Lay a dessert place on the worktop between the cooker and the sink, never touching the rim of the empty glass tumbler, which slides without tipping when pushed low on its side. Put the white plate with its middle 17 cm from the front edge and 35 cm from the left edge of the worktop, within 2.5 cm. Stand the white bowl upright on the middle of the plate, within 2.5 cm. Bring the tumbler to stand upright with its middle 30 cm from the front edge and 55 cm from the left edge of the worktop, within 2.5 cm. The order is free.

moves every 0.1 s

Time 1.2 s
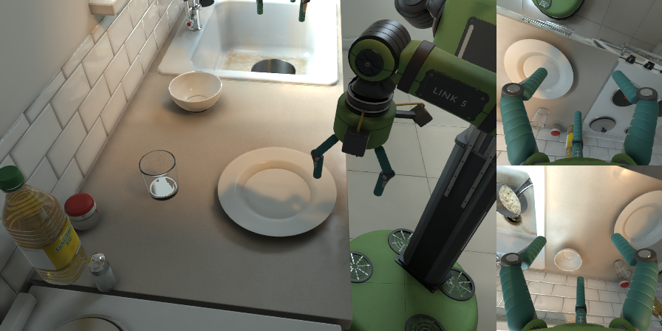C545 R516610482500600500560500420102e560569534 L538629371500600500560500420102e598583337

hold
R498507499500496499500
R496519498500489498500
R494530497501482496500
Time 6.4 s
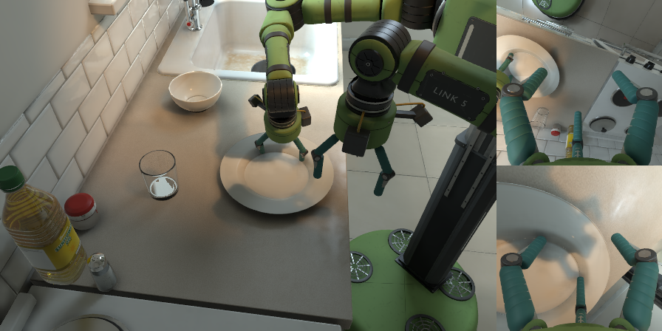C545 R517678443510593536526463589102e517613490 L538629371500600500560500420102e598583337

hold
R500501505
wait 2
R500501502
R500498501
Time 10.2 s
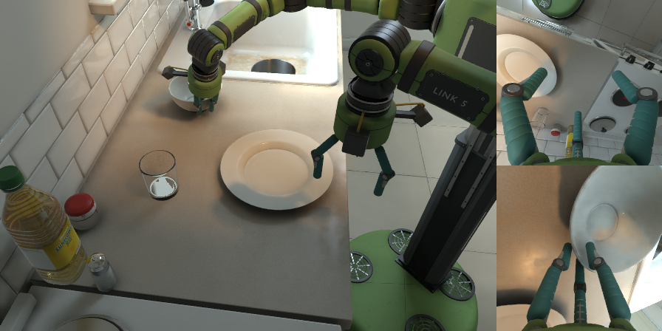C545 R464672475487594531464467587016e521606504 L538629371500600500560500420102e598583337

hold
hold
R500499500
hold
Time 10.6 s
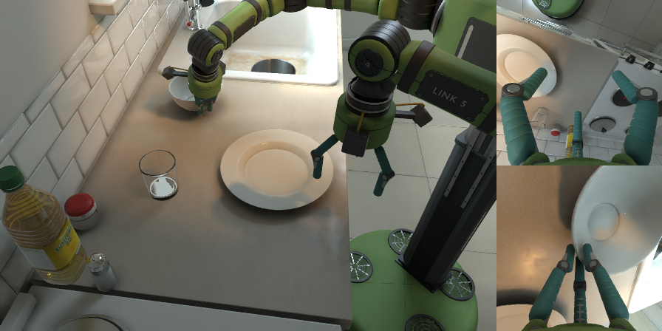C545 R464672475487594531464467587016e522606504 L538629371500600500560500420102e598583337

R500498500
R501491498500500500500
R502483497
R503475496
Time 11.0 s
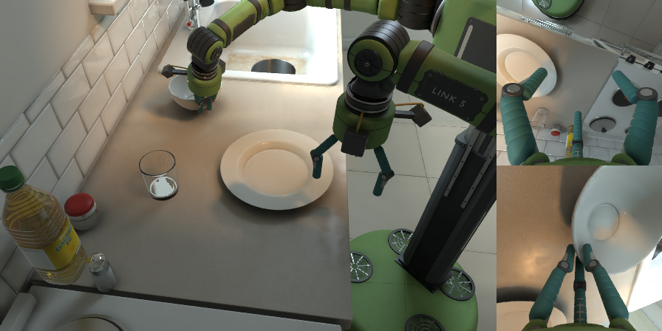C545 R464670475488595530464468588015e522605505 L538629371500600500560500420102e598583337

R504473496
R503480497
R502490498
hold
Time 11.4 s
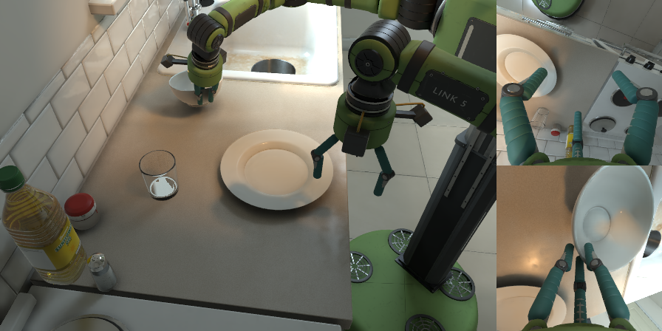C545 R465663474488595530464468588020e522604505 L538629371500600500560500420102e598583337

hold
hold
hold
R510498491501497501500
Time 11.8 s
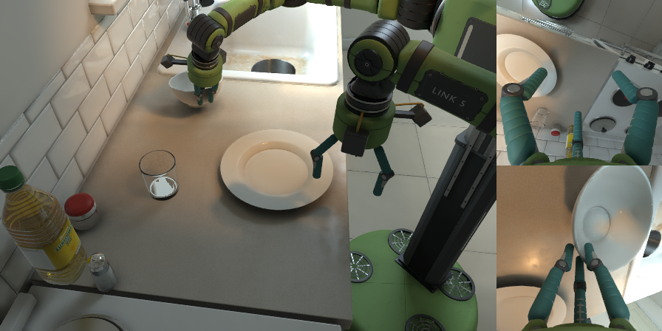C545 R465663474488595530464468588020e522604505 L538629371500600500560500420102e598583337

R520497482501493501500
R533497471501489501500
R540496466502486500500
R545497460501485500500e499497499
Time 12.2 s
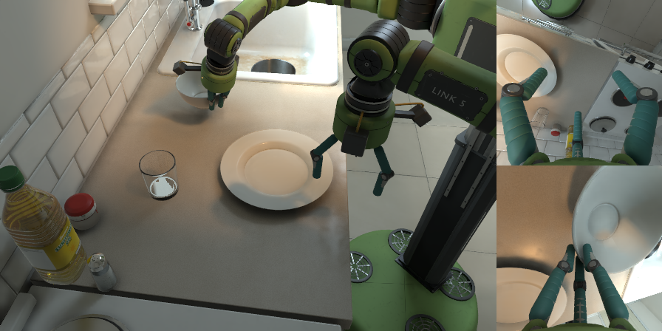C545 R474663465484594529455467583015e523604507 L538629371500600500560500420102e598583337

R545497459501484500500
R546497458501484500500
R546497458501484499500
R546497459501484499500
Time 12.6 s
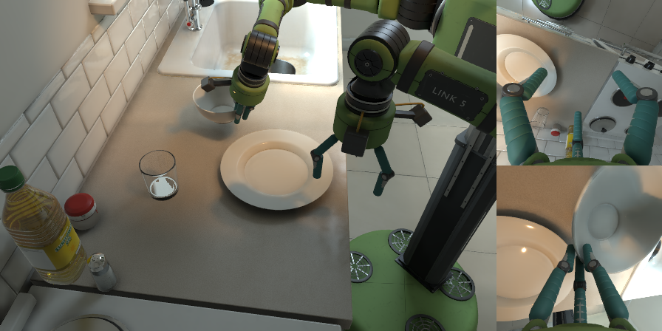C545 R491662450478594526439466572015e521603503 L538629371500600500560500420102e598583337

R546497459500484500500
R547497459500483500500
R547497458500483500500
R546497459501484500500e488500462
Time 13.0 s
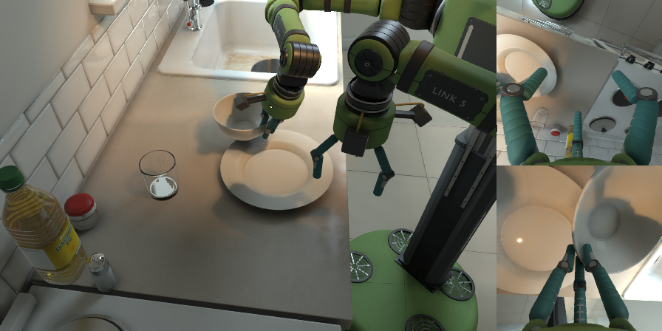C545 R507661436474594520426467558015e517605494 L538629371500600500560500420102e598583337

R545497459501484500500e489500458
R544499460500485500500e491495455
R541503463500486500500e494494453
R532513472500489501500e496499464
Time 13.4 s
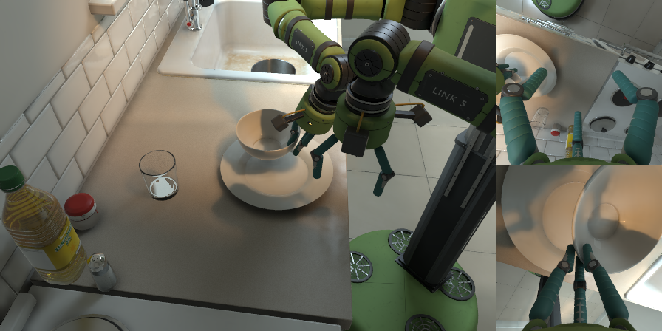C545 R523661421471594515416467543015e514604478 L538629371500600500560500420102e598583337

R522521481500492501500e499507473
R512525491
R505521496
R500513499
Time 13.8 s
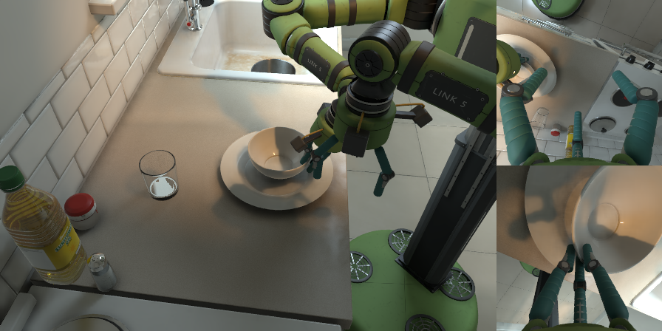C545 R529669416470594513413467537015e514607470 L538629371500600500560500420102e598583337

R500505500
hold
hold
hold
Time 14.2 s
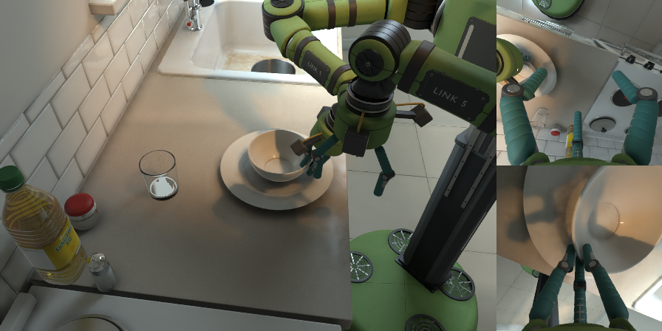C545 R529671416469594513413467537015e514608470 L538629371500600500560500420102e598583337

R500501501500500500532
hold
hold
R500500500
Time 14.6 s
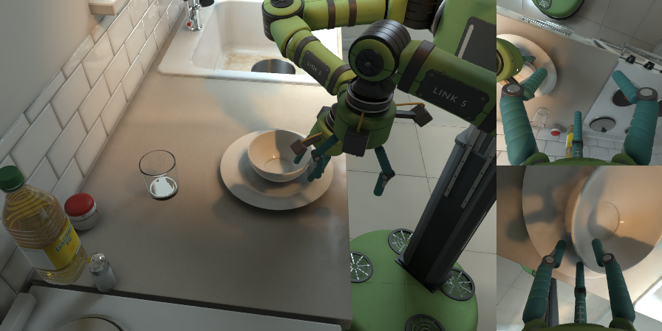C545 R529671416469594513413467537047e514608470 L538629371500600500560500420102e598583337

R500497499500500500504
R504486498
R507473496500500500506e499480492
R503462494500499503500e499465490 Le500500500
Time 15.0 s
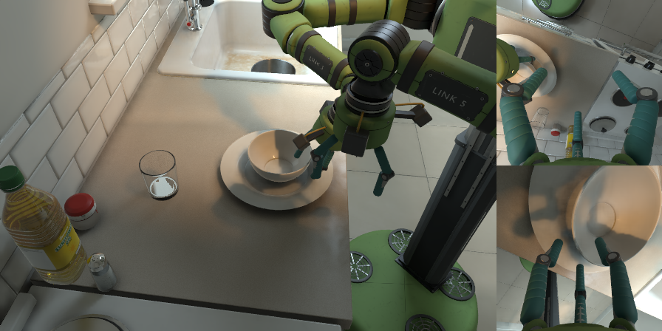C545 R530665415469594513413467537058e514605469 L538629371500600500560500420102e598583337

R493459494501497506507e501458490
R473465495503495511500e502457496
R455473496504493516506e502469502
R442480497504493519500e502479505
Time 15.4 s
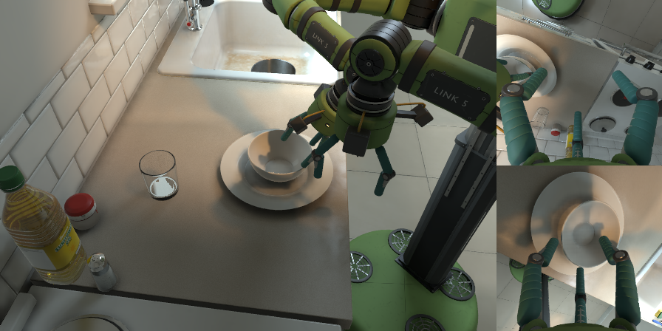C545 R520653414455588513417453530071e514591467 L538629371500600500560500420102e598583337

R439484497504492520507
R438489497504492520500
R439494497504492520507
R439501497504492520500
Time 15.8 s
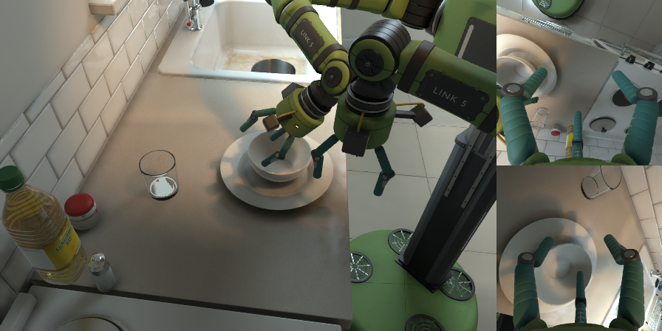C545 R501649413436576512427435521085e515588469 L538629371500600500560500420102e598583337

R439506497504492521506
R440511496504491521500
R440514496504491521507
R441517496504491520500
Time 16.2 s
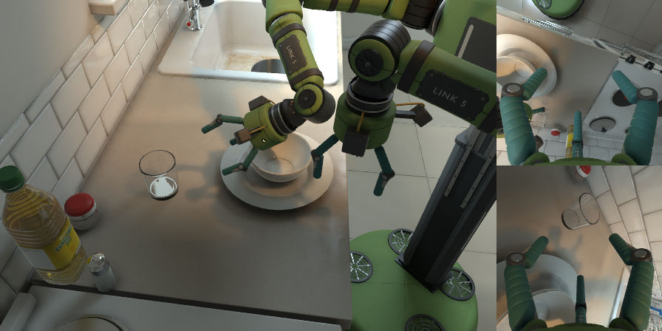C545 R476653411416554508446416509098e514592470 L538629371500600500560500420102e598583337

R442519497504491520504
R449519497504492517500
R458517497503493514500
R475511497501496509500
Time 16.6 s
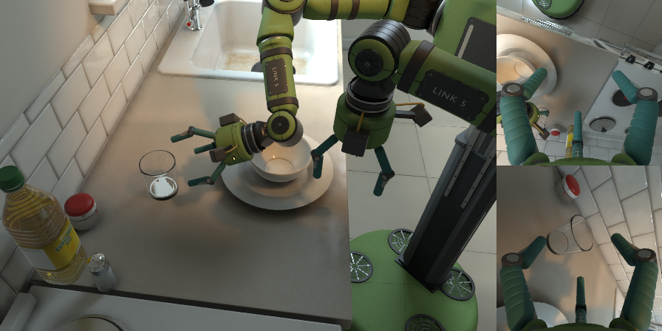C545 R458658410407536502464407501102e514598467 L538629371500600500560500420102e598583337

R489506499
hold
hold
hold
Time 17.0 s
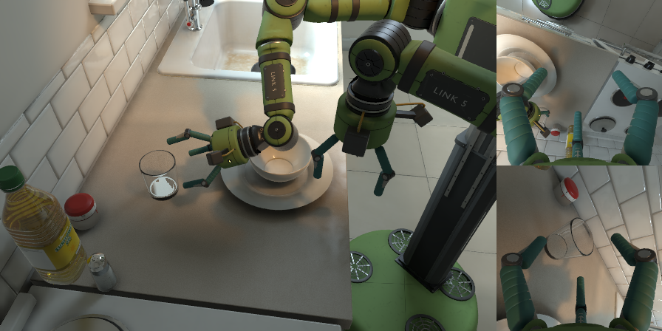C545 R457659410406534502466406501102e514600466 L538629371500600500560500420102e598583337

hold
R500501500
R500501500
R500501500
R500501500
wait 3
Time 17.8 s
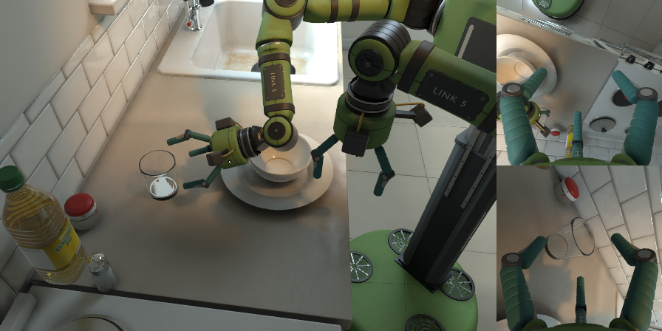C545 R457660410406534502466406501102e514600466 L538629371500600500560500420102e598583337

R490504500
R479508500
R468512501
R465512501
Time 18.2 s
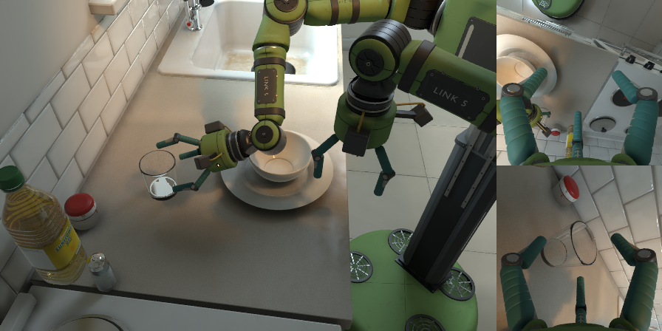C545 R451662410406534502466406501102e514602465 L538629371500600500560500420102e598583337

R467511501
R473510501
R481507500
R487505500
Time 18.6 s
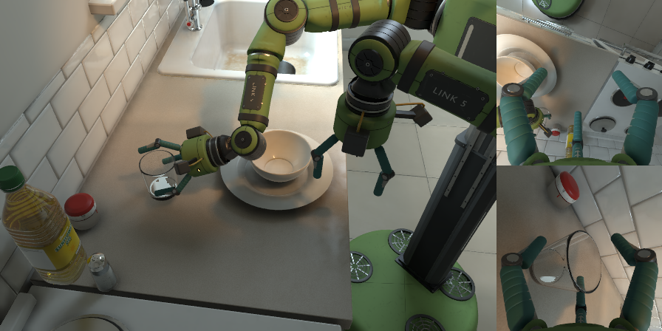C545 R440666410406534502466406501102e514605462 L538629371500600500560500420102e598583337

hold
R497501500
hold
R500500500500500500484
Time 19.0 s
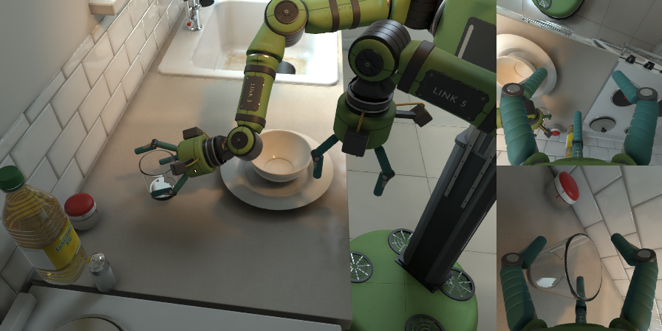C545 R439666410406534502466406501101e514606462 L538629371500600500560500420102e598583337

hold
hold
hold
R500500500500500500494
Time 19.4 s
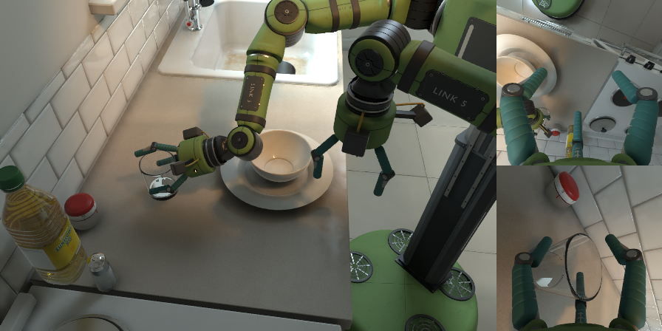C545 R439666410406534502466406501088e514606462 L538629371500600500560500420102e598583337

R500499500
R500497500
R500495500
R500494500500500500504
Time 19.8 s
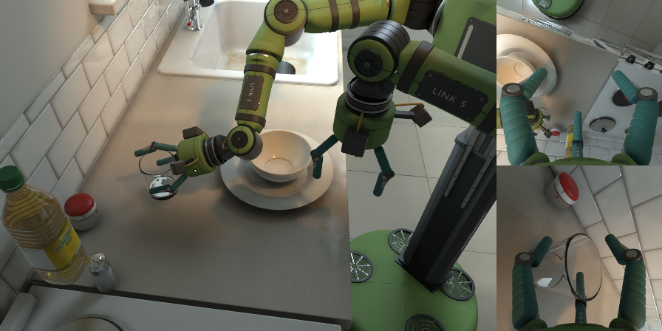C545 R439666410406534502466406501088e514606462 L538629371500600500560500420102e598583337

R500494500
hold
hold
hold
R505500508500498500500
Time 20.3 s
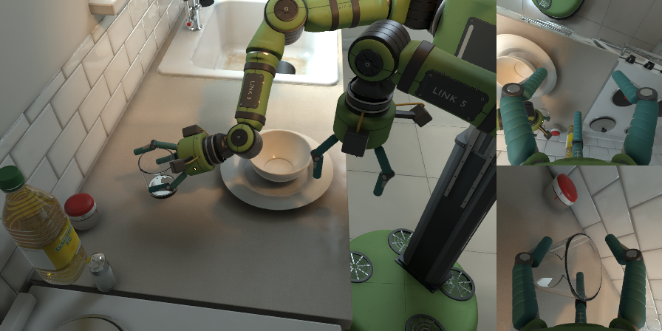C545 R439665410406534502466406501088e514605462 L538629371500600500560500420102e598583337

R512500517500495500500
R520499531500492500500e498496547
R525499540500490500500
R529499547500489500500e508499571
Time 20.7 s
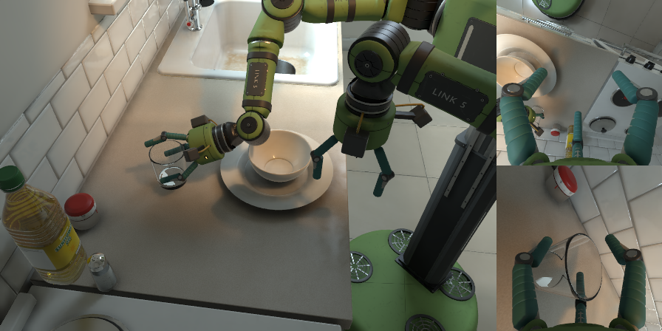C545 R444665419406534494466406498088e514603476 L538629370500600500560500420102e598583337

R531499548500488500500e515501575
R532499548500488500500
R532500547500488500500e529504573
R531499548500488501500e536505570
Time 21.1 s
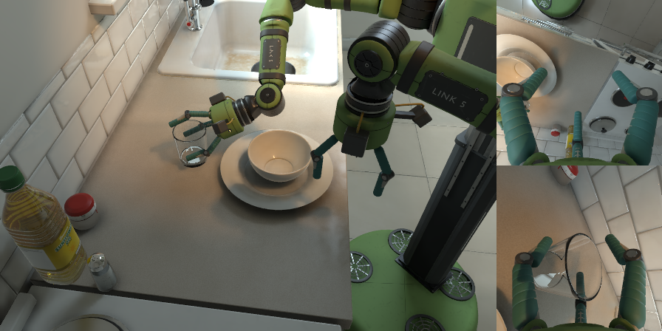C545 R454665434408535482466406494088e521604503 L538629371500600500560500420102e598583337

R532500548500487501500e545506569
R532499549500487501500
R532499549500487500500
R532499549500488500500
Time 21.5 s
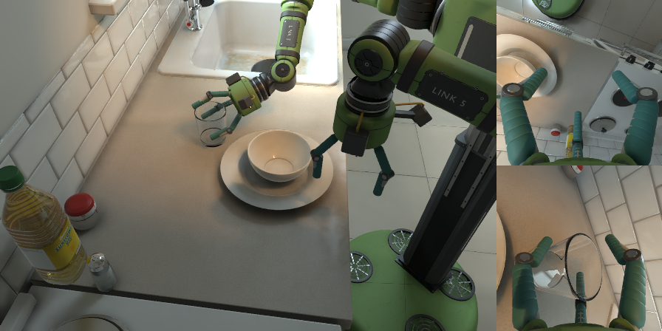C545 R467665454412534466468406488088e538605526 L538629371500600500560500420102e598583337

R531500547500488500500
R530500545500489500500
R526500540501490500500
R520504530501492500500e537496517
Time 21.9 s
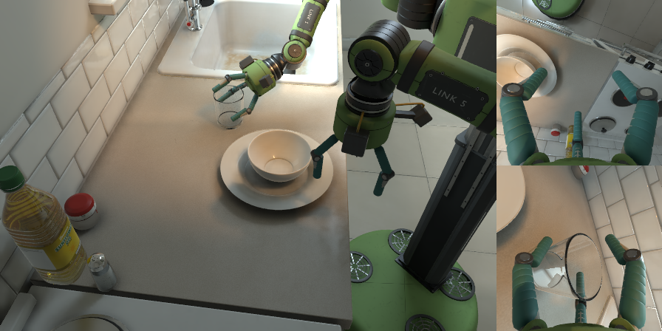C545 R478665470418534454470406484088e558602540 L538629371500600500560500420102e598583337

R512506518e519498508
R505506508500497500500e507499503
R501503502500499500500e500499500
hold
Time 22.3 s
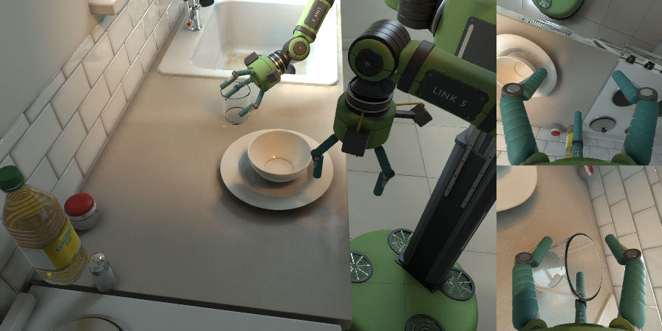C545 R481666475420534450471406482088e563602542 L538629371500600500560500420102e598583337

hold
hold
R500500501500500500514
hold
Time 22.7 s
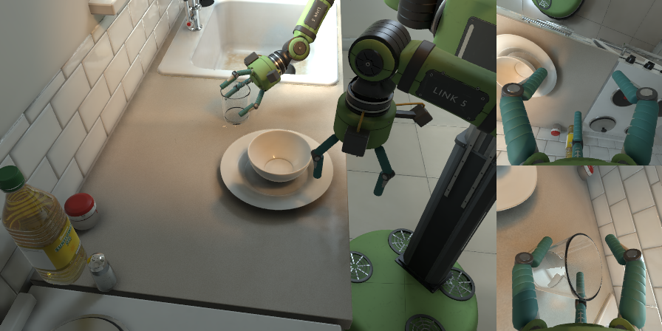C545 R481666475421534450471406482092e563601542 L538629371500600500560500420102e598583337

hold
hold
R506497503
R517493510
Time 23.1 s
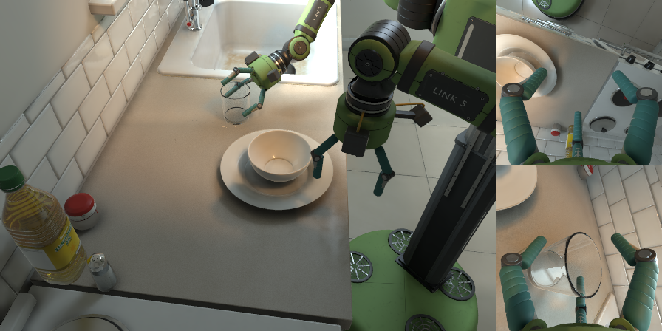C545 R481666475420534450471406482102e563601542 L538629371500600500560500420102e598583337

R528488517
R536485522e551492512
R536478522e558489510
R530468518e557485506
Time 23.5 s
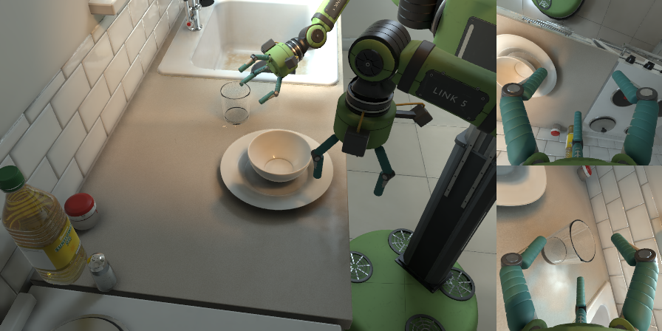C545 R494660483420534450471406482102e580598546 L538629371500600500560500420102e598583337

R520460512e548483501
R510458505e532479498
R503467501e519482498
R500481499e506489498
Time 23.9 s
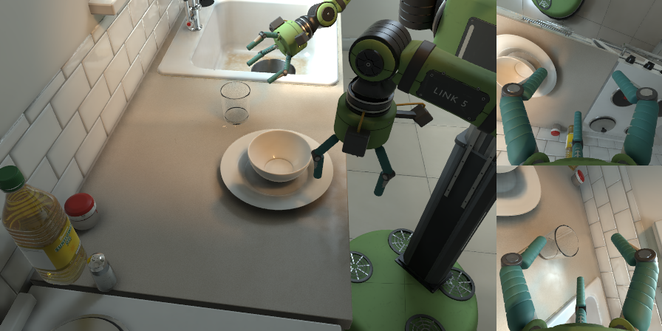C545 R498646485421535450471406482102e593591546 L538629371500600500560500420102e598583337

Re501498499
R499499500
hold
hold
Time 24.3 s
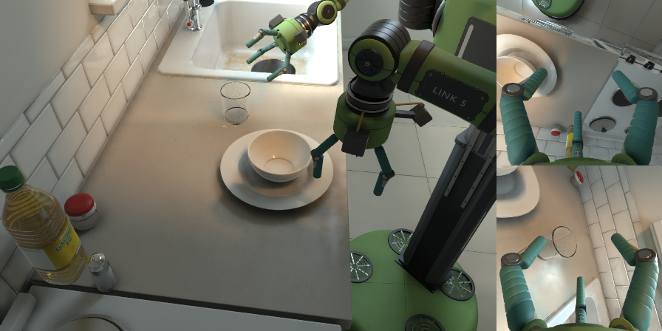C545 R498646485421534450471406482102e594590546 L538629371500600500560500420102e598583337

hold
hold
hold
hold
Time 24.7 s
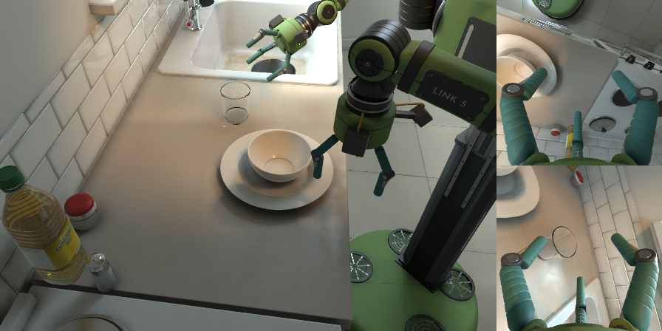C545 R498646485420534450471406482102e594590546 L538629371500600500560500420102e598583337

hold
hold
hold
hold
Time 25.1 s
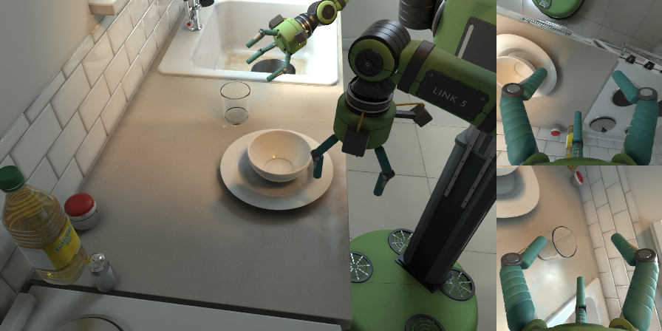C545 R498646485420534450471406482102e594590546 L538629371500600500560500420102e598583337

done
